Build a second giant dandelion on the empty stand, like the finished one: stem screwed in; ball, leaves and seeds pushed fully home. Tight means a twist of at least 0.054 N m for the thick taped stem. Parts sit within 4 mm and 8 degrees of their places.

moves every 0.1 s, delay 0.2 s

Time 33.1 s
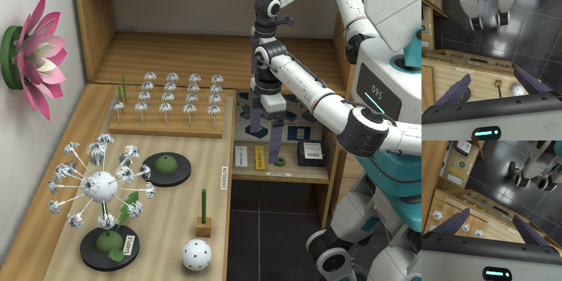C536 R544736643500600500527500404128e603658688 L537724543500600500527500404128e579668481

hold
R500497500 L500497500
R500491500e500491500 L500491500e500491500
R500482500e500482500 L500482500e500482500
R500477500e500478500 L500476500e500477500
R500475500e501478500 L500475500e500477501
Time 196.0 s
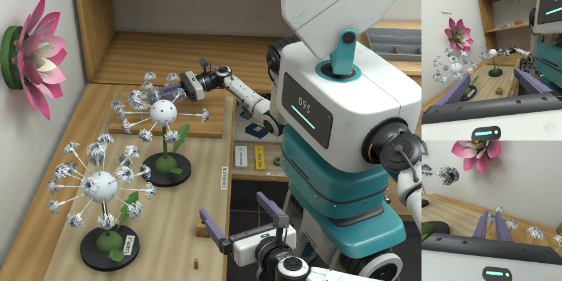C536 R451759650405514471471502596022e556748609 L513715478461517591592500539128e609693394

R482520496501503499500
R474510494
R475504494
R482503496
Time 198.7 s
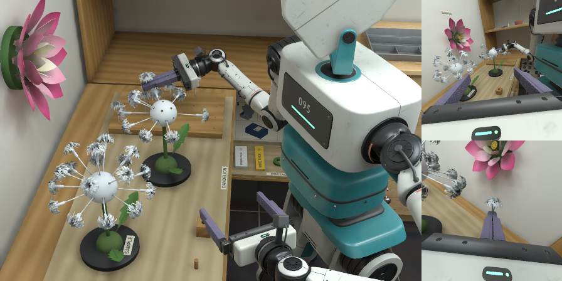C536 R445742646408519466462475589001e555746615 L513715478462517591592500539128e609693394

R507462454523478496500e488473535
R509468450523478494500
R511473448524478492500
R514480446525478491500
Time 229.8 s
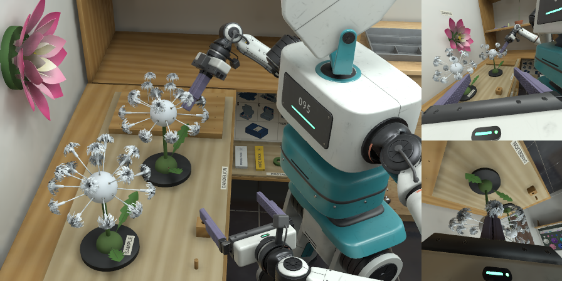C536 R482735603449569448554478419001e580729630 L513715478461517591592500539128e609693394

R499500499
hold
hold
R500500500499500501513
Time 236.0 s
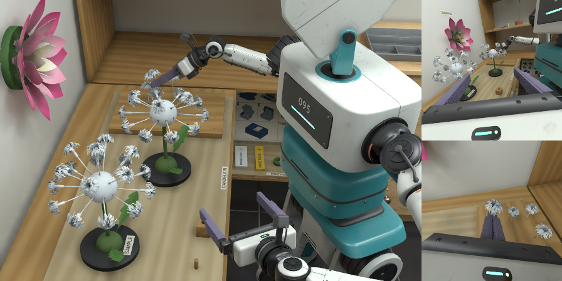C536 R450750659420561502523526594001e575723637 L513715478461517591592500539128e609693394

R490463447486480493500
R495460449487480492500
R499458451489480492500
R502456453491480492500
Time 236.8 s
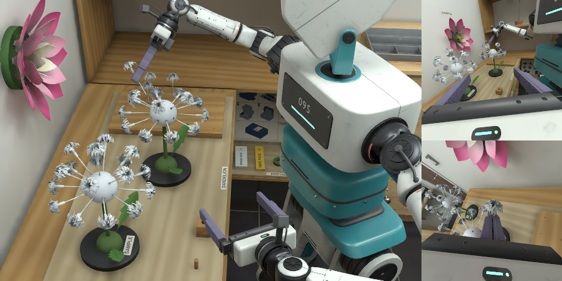C536 R444717615454565439482561578001e544705651 L513715478461517591592500539128e609693394

R507506485
R506508492
R505508496
R504506497
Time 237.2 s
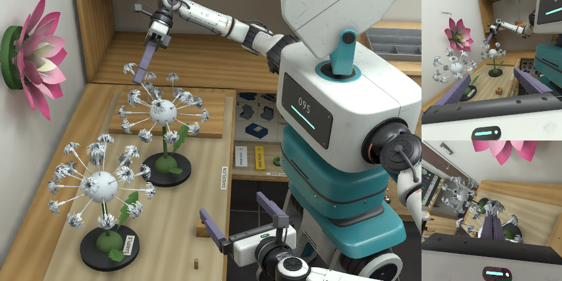C536 R447713603465564432476564573001e539701652 L513715478461517591592500539128e609693394

R503504498
hold
hold
hold
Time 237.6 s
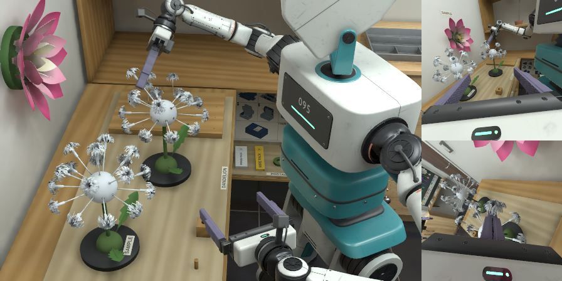C536 R449716602465564432476564573001e541703651 L513715478461517591592500539128e609693394

R502503499
R504505498
R505505497
R504504497
R504505498
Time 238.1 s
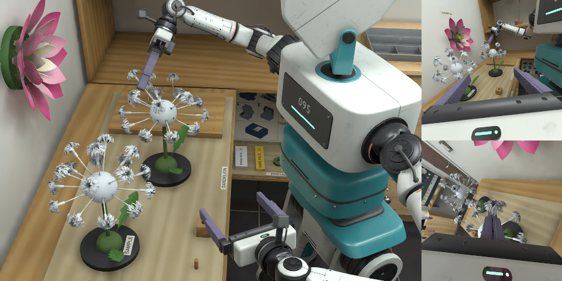C536 R450717601465564432476564573001e542704651 L513715478461517591592500539128e609693394

R505506497500499500500
R506506496
R507506496
R504505498
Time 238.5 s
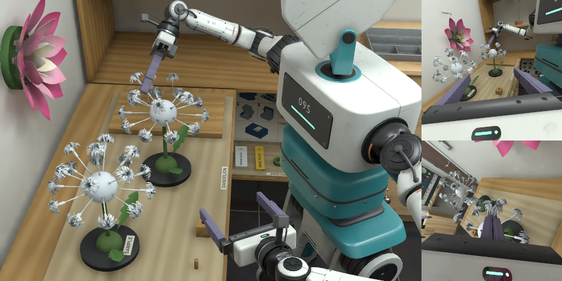C536 R452719600465564432476564573001e544706651 L513715478461517591592500539128e609693394

R500504500
R499502501
R499501501501500500500
hold
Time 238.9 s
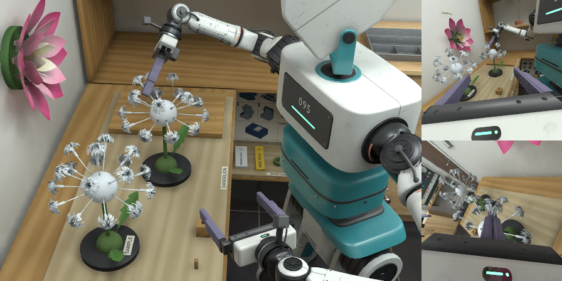C536 R453721599465564431475564572001e546707650 L513715477461517591592500539128e609693394

R500500501
hold
hold
R500500501500500500513
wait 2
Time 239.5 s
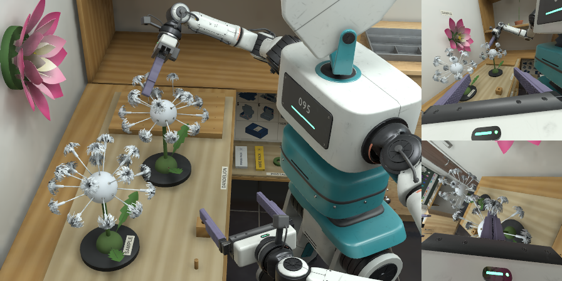C536 R453721599465564432475564573001e546707650 L513715477461517591592500539128e609693394

R500500500
hold
hold
hold
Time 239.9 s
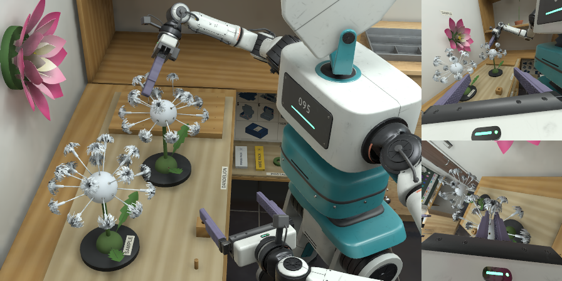C536 R453721599465564432475564573014e546707650 L513715478461517591592500539128e609693394

R502495505
R505489512
R510484522500501501500
R513483532500503503500
R510494542500508507500e524513495
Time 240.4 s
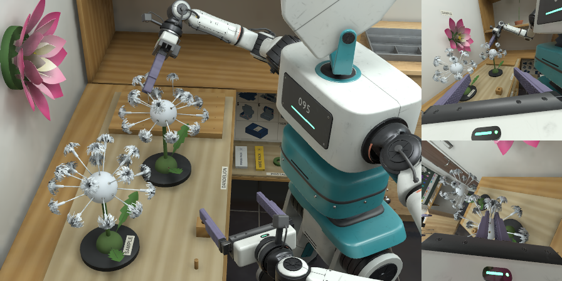C536 R454718602465564432475564573014e546707651 L513715477461517591592500539128e609693394

R506509548500513511503
R503522551502516514500
R500530552504518515504
R501534553507518513500
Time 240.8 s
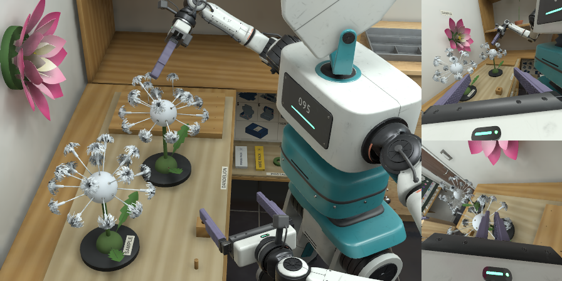C536 R459716619451560437478562575014e556713648 L513715478462517591592500539128e609693394

R503534554508518512506
R505534554510518510500
R508535554512518508500
R511534553513518506500
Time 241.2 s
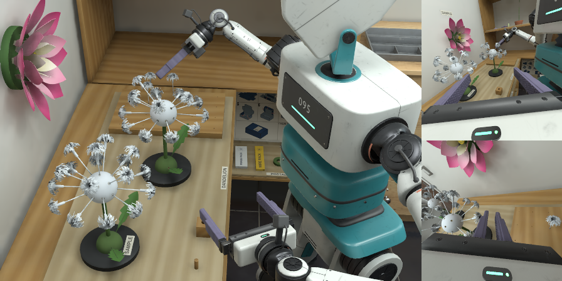C536 R460730643425551458487551585020e570726636 L513715478461517591592500539128e609693394

R514535552514517505503
R516536551515516503500
R519536550515516501500
R521537549516516499500
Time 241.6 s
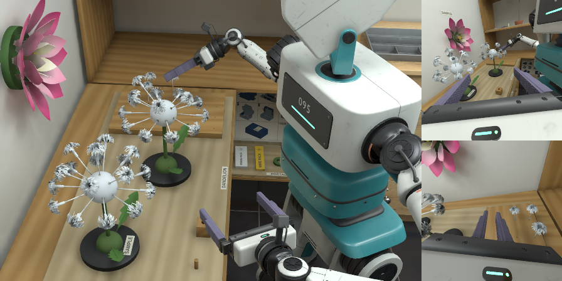C536 R465745666413548490507533594023e577734625 L513715478461517591592500539128e609693394

R520536547516515497500
R511533540514511496500
R499529531510508497500
R485522521505504498500
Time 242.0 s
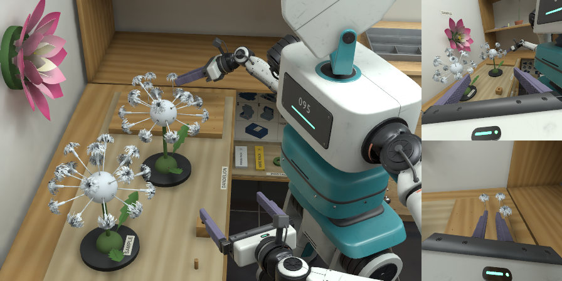C536 R472760685413547517526513596023e580739617 L513715478461517591592500539128e609693394

R478517513e475504507
R479512509
R484509505500501500500
R492504503
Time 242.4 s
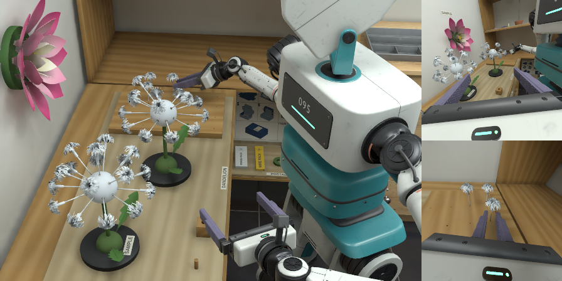C536 R469772698418547531535500594023e572741618 L513715478461517591592500539128e609693394

hold
R500500500
hold
R500500500500500500477
hold
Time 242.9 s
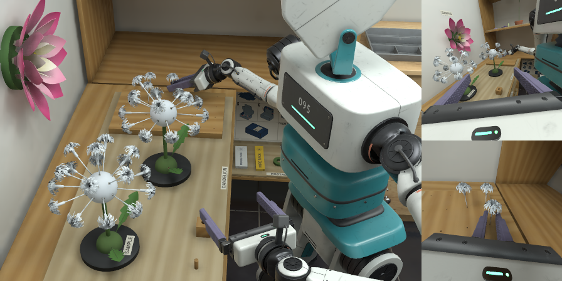C536 R465774700418547532536500593023e567741620 L513715478461517591592500539128e609693394

hold
hold
hold
hold
R500492500
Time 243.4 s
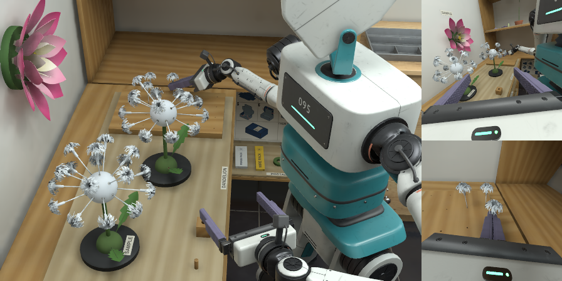C536 R465774700418547532536500593001e567741620 L513715478461517591592500539128e609693394

R500483500
R500472499
R500465495498499501500
R499460478493496505500
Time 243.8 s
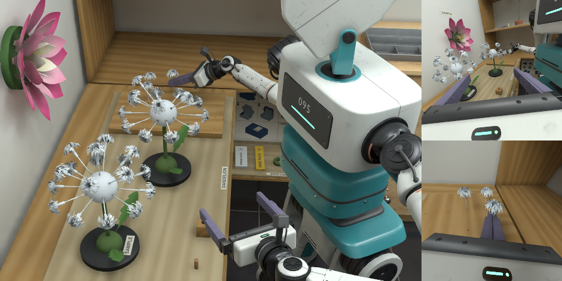C536 R465769699418547532536500593001e568741620 L513715478461517591592500539128e609693394

R498459461488494509500
R498462448484492511500e511505487
R499464441482489512500e510507485
R500464438482487511500e509505486
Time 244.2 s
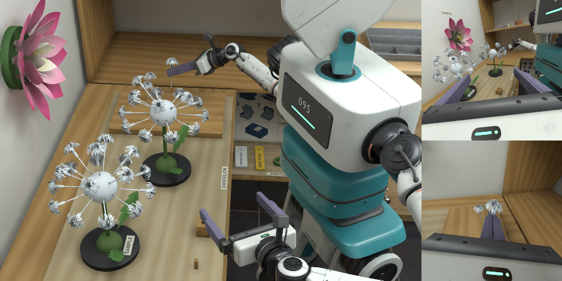C536 R464754690413544523531512594001e573739621 L513715478462517591592500539128e609693394

R501463439482486510500
R502462439483485509500
R503461440484485508500
R504461441485484507500
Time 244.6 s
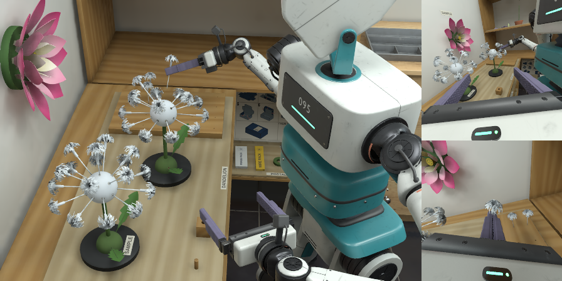C536 R464738664405532497511540591001e577741615 L513715478461517591592500539128e609693394

R505461441485484506500
R505462441486484504500
R503466442488484503500
R500477450492487503500e492505498
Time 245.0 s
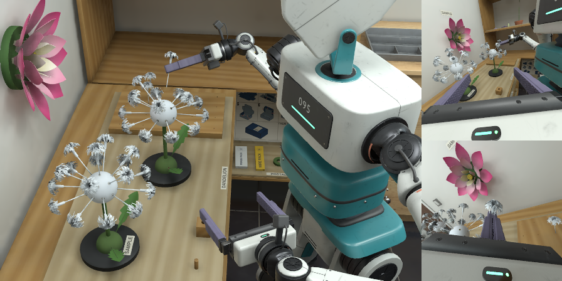C536 R466719635407518467485561577001e579741613 L513715478461517591592500539128e609693394

R497490461495491502500
R496501474497495501500
R496506485
R498507491
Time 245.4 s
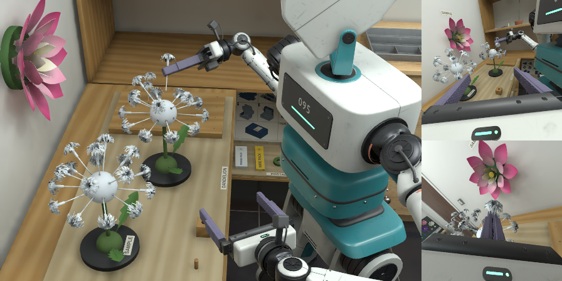C536 R466711617413511452472568567001e577742613 L513715478462517591592500539128e609693394

R499507494
R500504497
hold
R500500500
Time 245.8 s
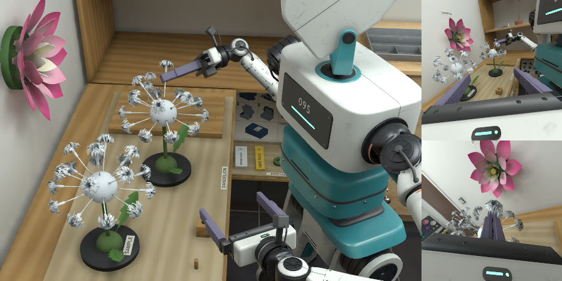C536 R465714612414510450470569566001e578744609 L513715478461517591592500539128e609693394

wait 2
R500502498
R500505495
R500505494
R500503495
R500505496
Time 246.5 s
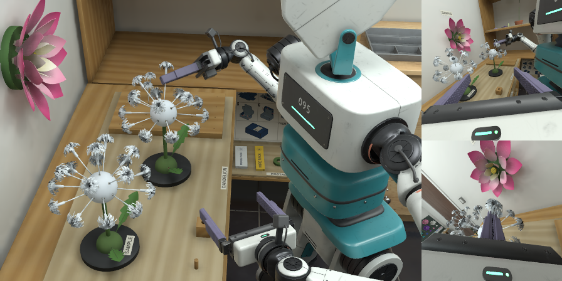C536 R465715610414510450470569566001e578744608 L513715478461517591592500539128e609693394

R500507495
R500507494
R499506493
hold
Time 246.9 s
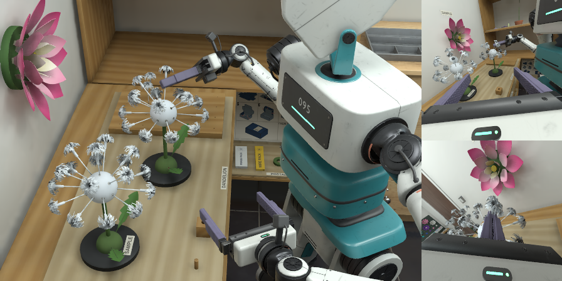C536 R465717608414510450470569566001e579745605 L513715478461517591592500539128e609693394

R500501499
hold
hold
R500501500500500500513
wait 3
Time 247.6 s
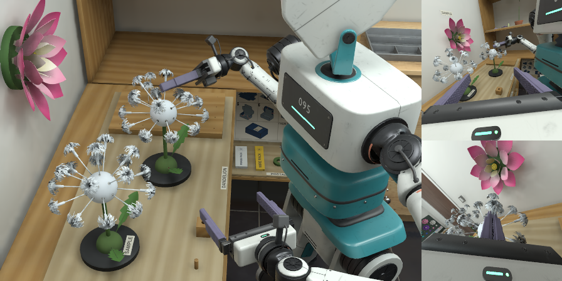C536 R465719606414510450470569566001e579746603 L513715478461517591592500539128e609693394

hold
hold
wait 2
R507499504
R516498510
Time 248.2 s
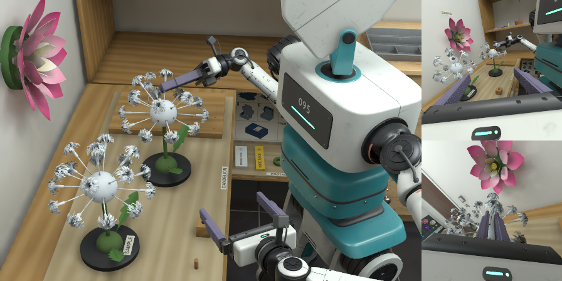C536 R465719606414510450470569566014e579746603 L513715478461517591592500539128e609693394

R524498520501501499500
R525500529502503499500
R510507537505506499500
R491516543509509497503
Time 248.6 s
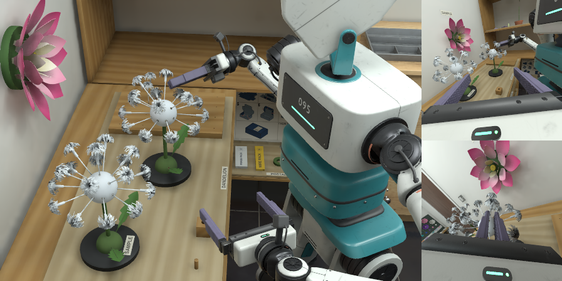C536 R472718613413512452472568567014e583744604 L513715477462517591592500539128e609693394

R478526548512511495500
R473532551514511495505e483500517
R475537553515511494500e482500515
R479540554516511493500
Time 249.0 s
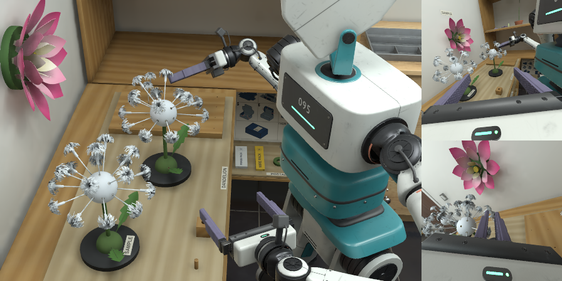C536 R468727632409522466485559579019e583741609 L513715478461517591592500539128e609693394

R483543554517510493500
R486544553518509492504
R489545553520508491500
R490545553521507490500
